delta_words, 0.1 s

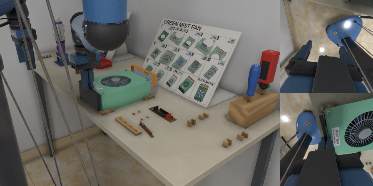R -190 367 855, 0 100 1, 80 0 60, 9. L -407 284 874, 0 100 0, 61 0 -79, 94. Base. Camera 451, 0 42 91, 100 0 0

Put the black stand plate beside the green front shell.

R right 0 open 15 L right 0 B500500500
